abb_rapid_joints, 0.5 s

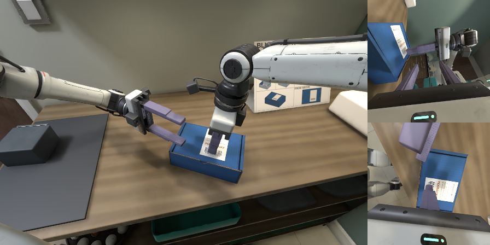R joints 109 2 -110 78 115 -71 -23, 467 54 90, 0 9 -100, 100 3 0, 0. L joints 101 49 -139 80 -157 -83 -40, 434 144 163, -23 -97 0, -2 0 100, 70. Torso joints 355. Base. Head 20 42. Camera 149 29 471, 70 26 -67, 34 -94 0
T_ROB_R: MoveAbsJ [108.9,2.5,-110.3,78.1,115.0,-71.3,-22.9], vmax, fine, tool0;
T_ROB_R: g_MoveTo 0.0;
T_ROB_L: MoveAbsJ [100.9,48.9,-139.2,79.8,-157.2,-83.2,-39.8], vmax, fine, tool0;
T_ROB_L: g_MoveTo 70.1;
Set_torso [354.9];
Set_base [0.0,0.0,0.0];
Set_head [20.1,42.0];

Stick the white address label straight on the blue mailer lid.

T_ROB_R: MoveAbsJ [118.1,13.6,-106.5,86.7,120.0,-78.7,-24.5], vmax, fine, tool0;
T_ROB_R: g_MoveTo 40.0;
Set_base [-0.1,0.0,0.0];
